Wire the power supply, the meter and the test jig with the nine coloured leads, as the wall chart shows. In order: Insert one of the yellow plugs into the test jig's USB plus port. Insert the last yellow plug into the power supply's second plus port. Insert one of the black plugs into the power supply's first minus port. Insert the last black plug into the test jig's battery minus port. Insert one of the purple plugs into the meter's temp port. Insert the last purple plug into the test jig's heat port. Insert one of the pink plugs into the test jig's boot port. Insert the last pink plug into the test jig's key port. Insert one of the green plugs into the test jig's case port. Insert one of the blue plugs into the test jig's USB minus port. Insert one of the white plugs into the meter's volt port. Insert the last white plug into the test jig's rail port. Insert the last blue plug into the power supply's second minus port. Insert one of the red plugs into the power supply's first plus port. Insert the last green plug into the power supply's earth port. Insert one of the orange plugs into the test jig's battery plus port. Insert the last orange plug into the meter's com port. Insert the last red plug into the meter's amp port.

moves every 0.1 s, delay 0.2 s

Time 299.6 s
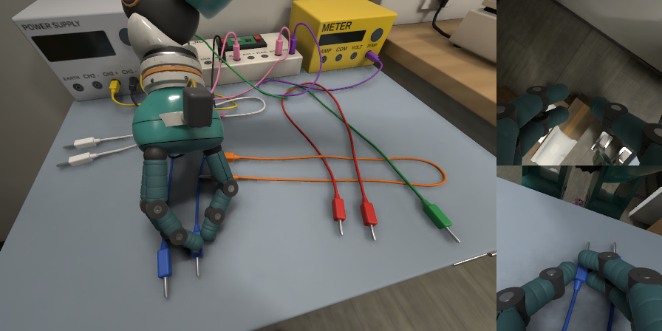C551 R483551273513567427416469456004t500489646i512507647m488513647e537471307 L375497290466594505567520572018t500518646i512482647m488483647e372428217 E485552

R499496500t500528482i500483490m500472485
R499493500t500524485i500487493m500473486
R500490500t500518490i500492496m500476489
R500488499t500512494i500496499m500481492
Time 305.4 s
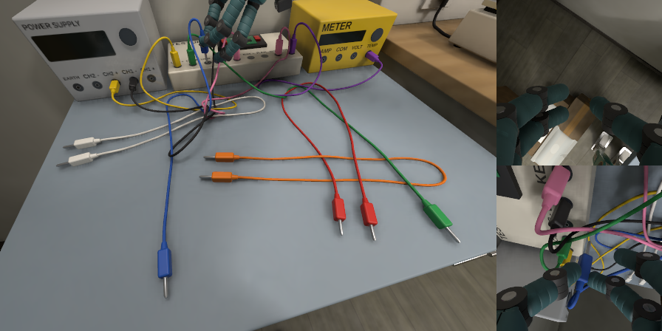C551 R479531353432574498531526408016t500493644i512539646m488514647e578472308 L375497290466594505567520572018t500518646i512482647m488483647e372428217 E485552

R498500512
R500499510
R500500506
R500500504
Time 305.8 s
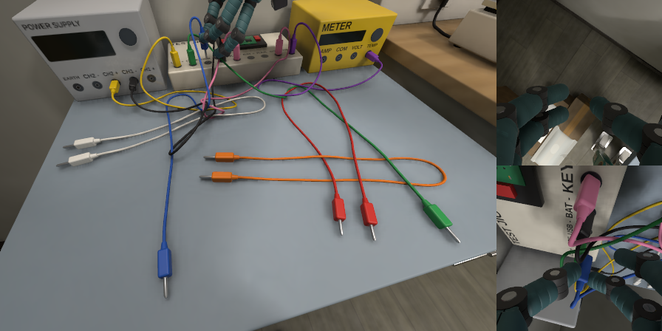C551 R478531358432574498531526408016t500493644i512539646m488514647e573474309 L375497290466594505567520572018t500518646i512482647m488483647e372428217 E485552

R500500501
hold
hold
hold
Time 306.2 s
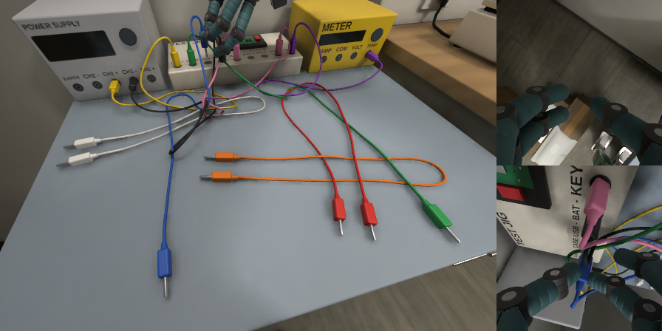C551 R478531359432573498531526408016t500493644i512539646m488514647e571474309 L375497290466594505567520572018t500518646i512482647m488483647e372428217 E485552

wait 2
R500501500
R501502501499500500500
R500503500
R500504500
R500504500
